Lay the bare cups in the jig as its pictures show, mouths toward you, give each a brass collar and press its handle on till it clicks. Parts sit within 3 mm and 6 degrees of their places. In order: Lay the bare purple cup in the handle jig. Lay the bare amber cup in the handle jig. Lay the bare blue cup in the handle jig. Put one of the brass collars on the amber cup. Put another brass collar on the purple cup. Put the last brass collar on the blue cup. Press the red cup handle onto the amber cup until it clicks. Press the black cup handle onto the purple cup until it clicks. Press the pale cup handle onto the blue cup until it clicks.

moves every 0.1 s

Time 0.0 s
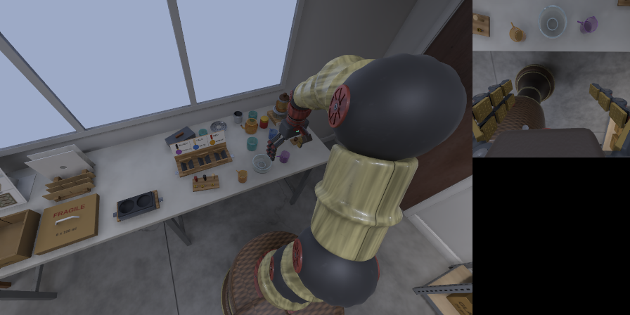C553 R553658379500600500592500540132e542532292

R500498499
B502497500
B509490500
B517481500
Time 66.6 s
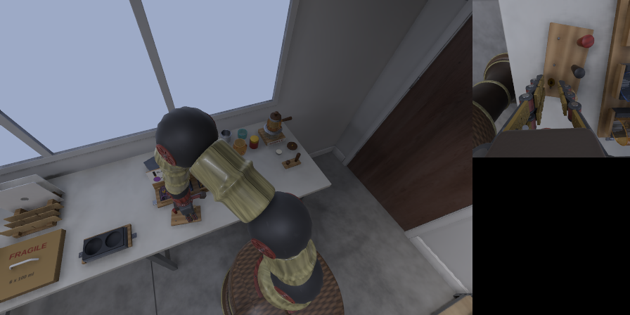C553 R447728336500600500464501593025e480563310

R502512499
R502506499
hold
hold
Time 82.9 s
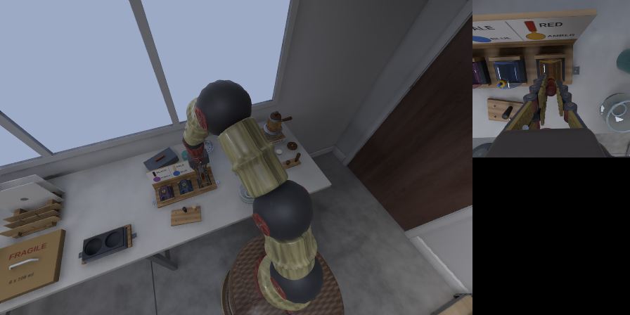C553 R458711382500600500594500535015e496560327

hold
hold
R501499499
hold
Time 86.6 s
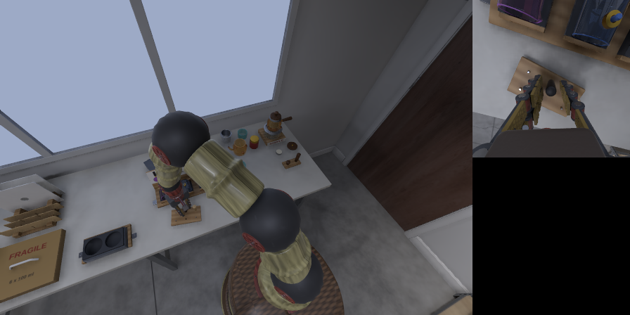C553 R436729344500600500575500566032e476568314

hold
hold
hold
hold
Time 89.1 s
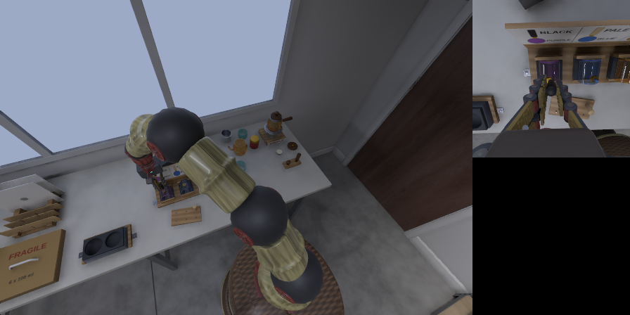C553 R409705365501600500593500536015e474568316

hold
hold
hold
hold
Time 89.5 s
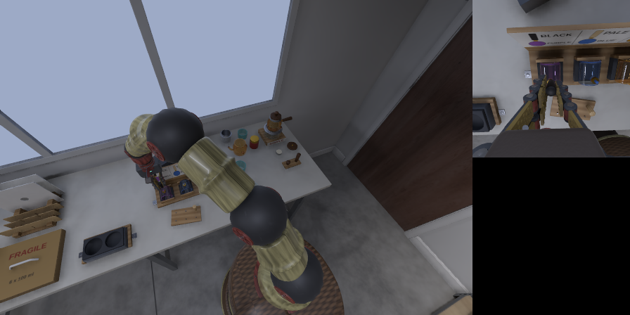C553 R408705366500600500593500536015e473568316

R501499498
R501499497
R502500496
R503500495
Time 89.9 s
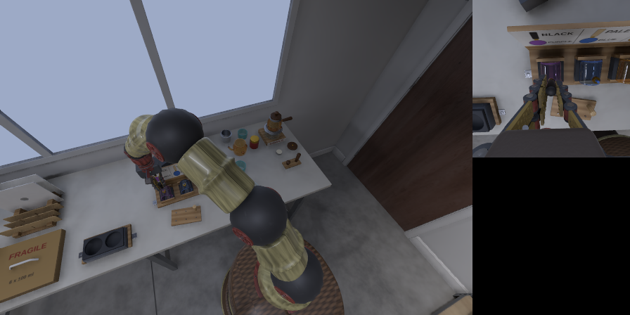C553 R408705365500600500593500536015e473568316

R503501495
R503501496
R502501497
R502501498
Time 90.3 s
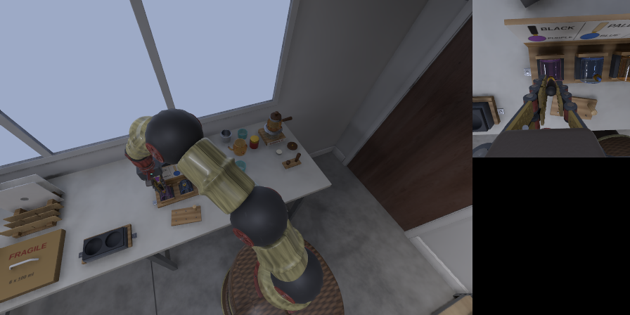C553 R409706364500600500593500536015e473568315

R502502499
R502502499
R501502499
R501501499
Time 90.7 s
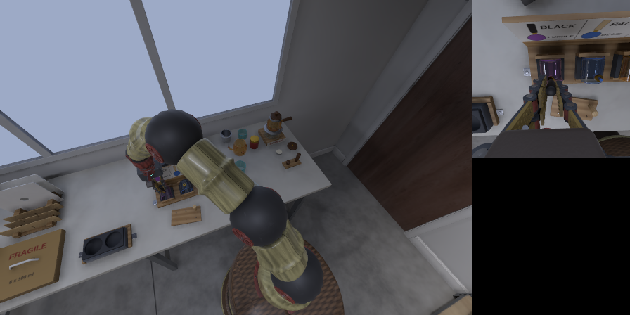C553 R409708363500600500593500536015e472569316

R501501500
R501501500
R502502500
R502503499
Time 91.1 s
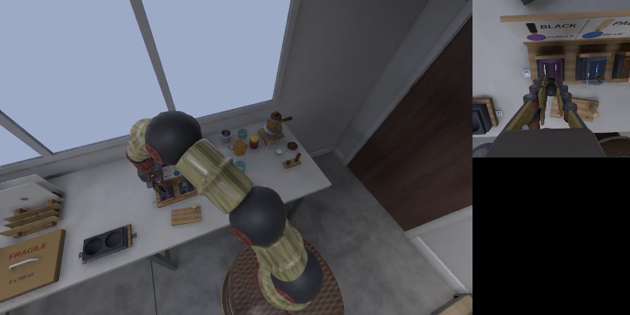C553 R409710363500600500593500536015e472570316

R501503499
R501503499
R502504499
R501498499
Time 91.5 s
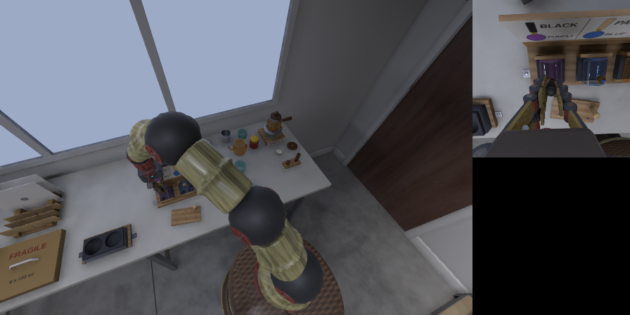C553 R408710364500600500593500536015e471570317

hold
hold
hold
hold
hold
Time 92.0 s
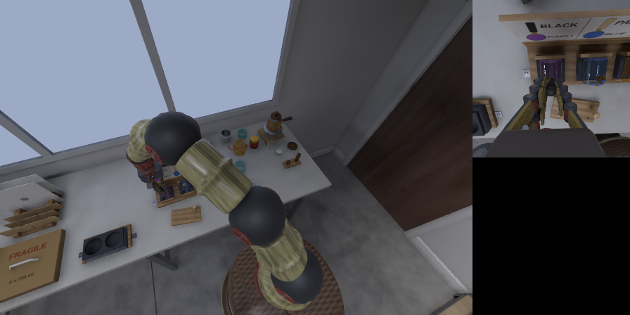C553 R409710363500600500593500536015e471570316

R502498500500500501517
hold
hold
hold
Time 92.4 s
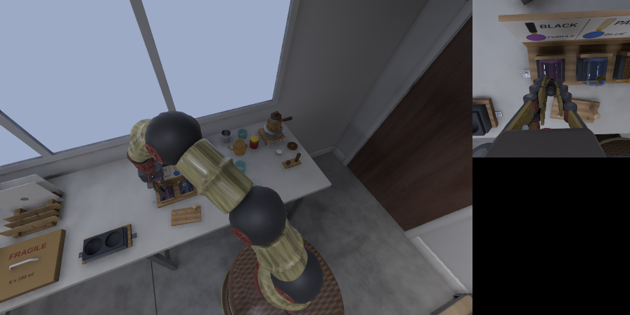C553 R409710363500600500593500536016e472570316

hold
hold
hold
hold
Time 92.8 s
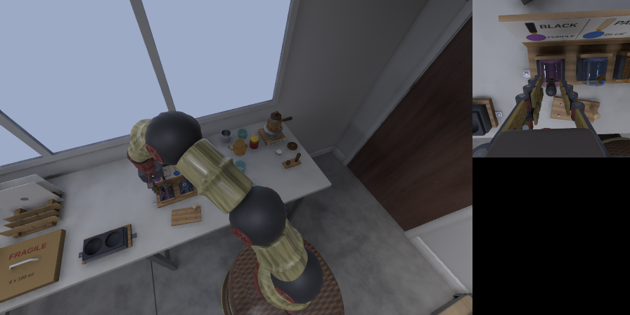C553 R409710363500600500593500536033e472570316

R501496499
R501491499
R502482499
R503472499
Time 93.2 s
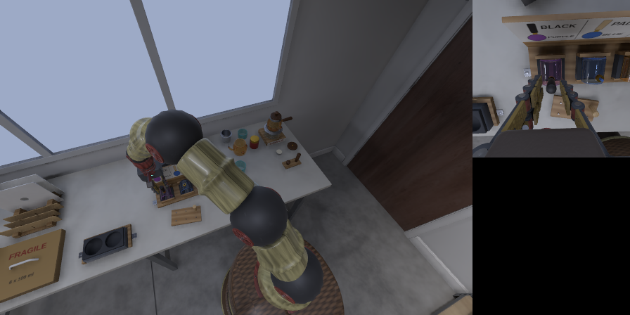C553 R409707363500600500593500536033e473568315

R506471498500499500500
R512478495500498499500
R520489491500496499500
R526499489500495500500
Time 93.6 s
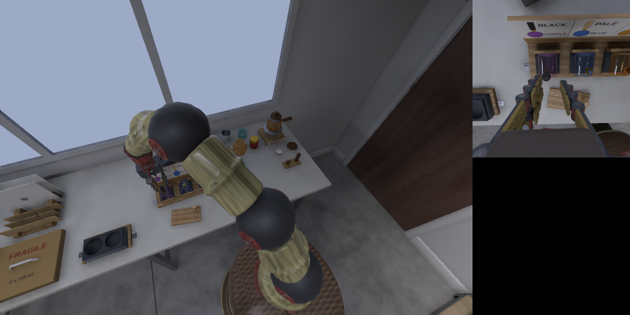C553 R413698361500600500592500539033e478561312

R532509486500494500500
R538516484500492500500
R542522482499491500500
R544524481499492500500
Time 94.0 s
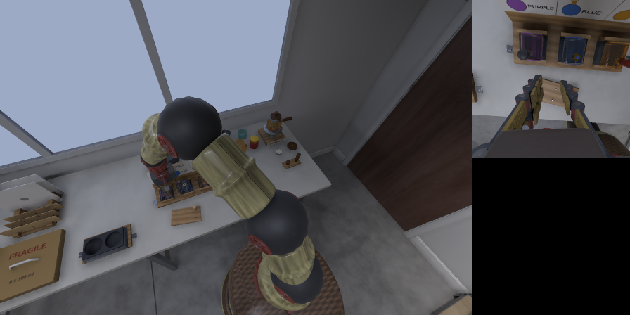C553 R426704356500600500588500547033e483558311

R543525481500492500500
R541524482500492500500
R535520484500494499500
R525513489500496499500
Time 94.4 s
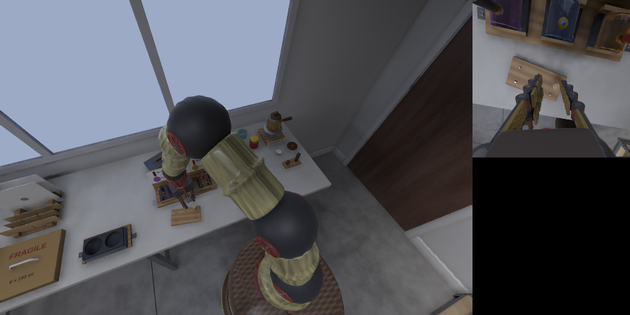C553 R445716348500600500582500558033e486558311

R514506494500497500500
R506502497
hold
hold
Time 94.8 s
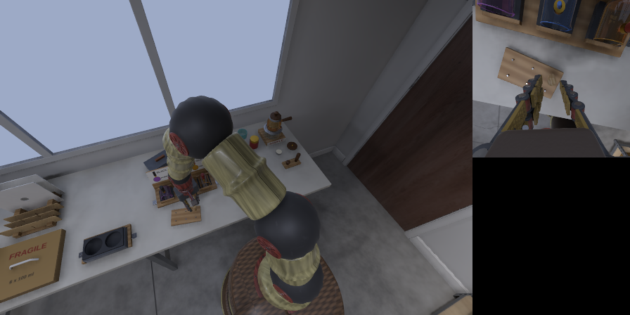C553 R448718346500600500580500560033e487558312

hold
R502502500
R502507500
R502513500
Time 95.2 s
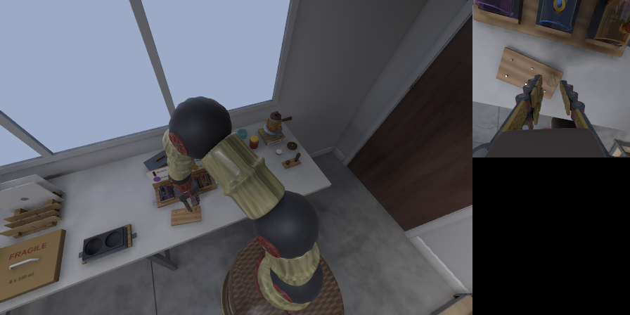C553 R448720346500600500580500560033e486559313

R501517500
R502517499
R502514499
R501509500
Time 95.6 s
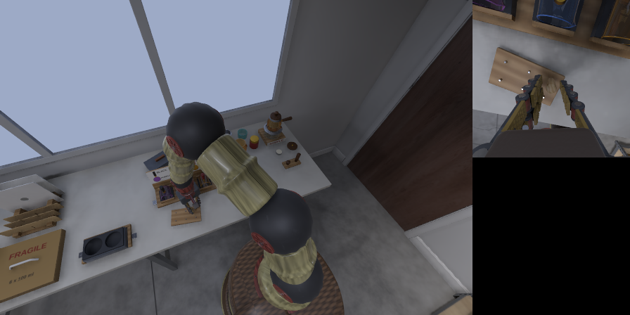C553 R448727346500600500580500560033e483564315

R501505499
hold
hold
R502498500500500500476
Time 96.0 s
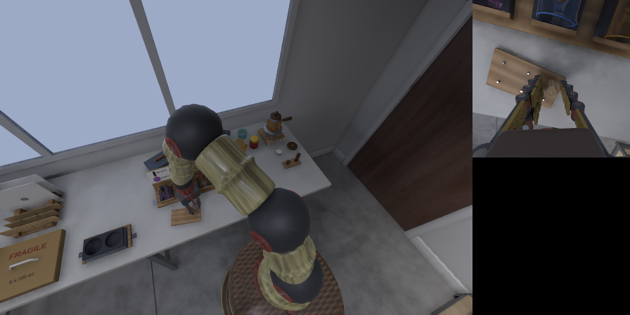C553 R448729346500600500580500560033e482566316

hold
hold
hold
hold
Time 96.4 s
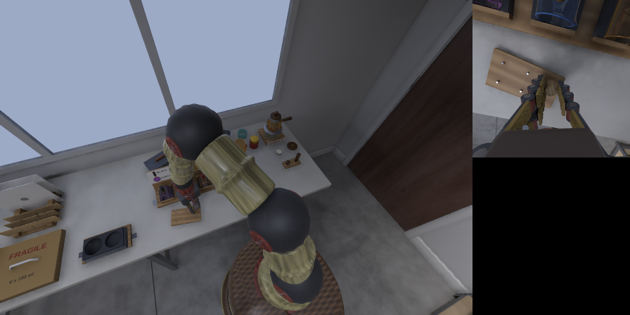C553 R448729346500600500580500560017e482566316

hold
hold
hold
hold
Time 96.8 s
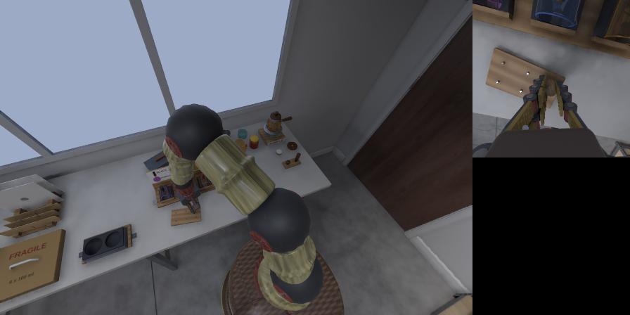C553 R448729346500600500580500560015e482566316

hold
R501494499
R501487499
R501476500
R501468501500501500500
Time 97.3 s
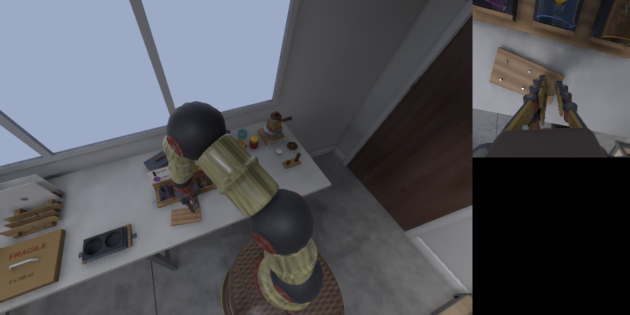C553 R449725346500600500580500560015e485562314

R498464505500502500500
R496466509500504500500
R491471516500506500500
R487476523500507499500
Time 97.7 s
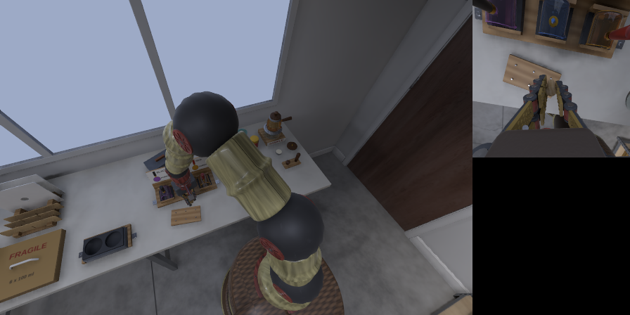C553 R446711351499600500583500555015e490555311

R484482531500509499500
R480487537500510500500
R479492540500510501500
R479494539501510501500
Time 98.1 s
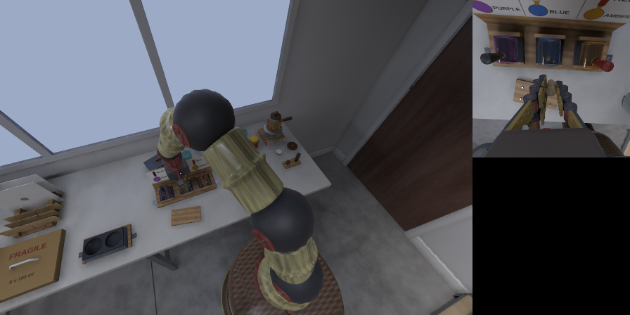C553 R439705363500600499589500545015e488558316

R484496530501508500500
R491496518501505500500
R497497507
hold
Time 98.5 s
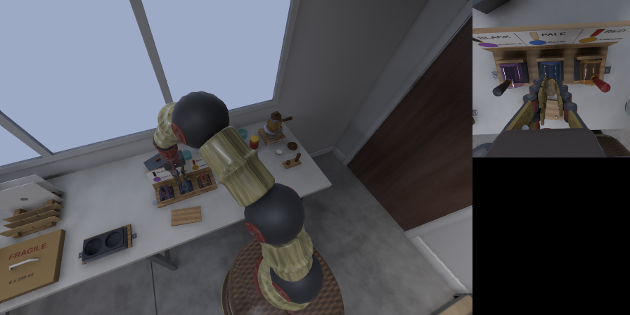C553 R433704374500600500594500535015e486562320

hold
hold
hold
R502499499
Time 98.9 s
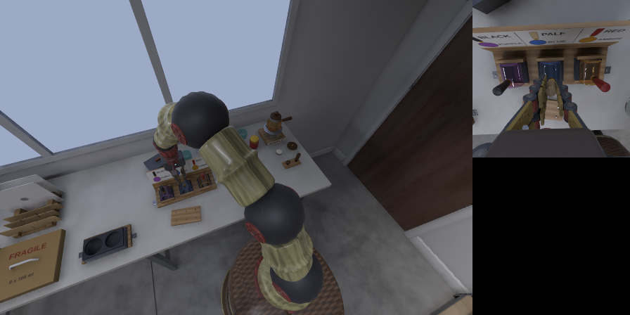C553 R432704375500600500594500535015e485562320

R502500498
R503501497
R503502496
R502502496
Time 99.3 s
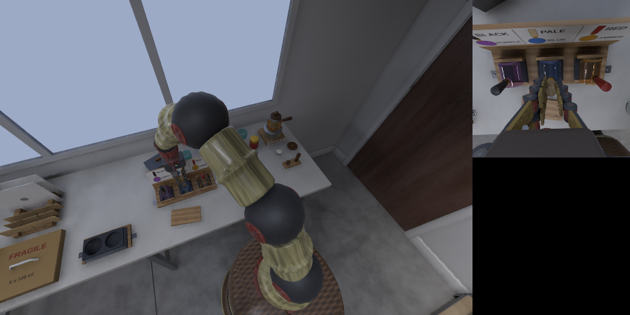C553 R433705374500600500594500535015e485562320

R502502497
R502503498
R501503499
R501502499
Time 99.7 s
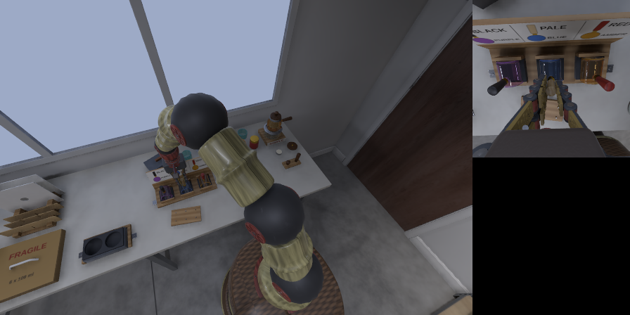C553 R433707373500600500594500535015e485563320

R501502499
R502502499
R502502500
R502502500
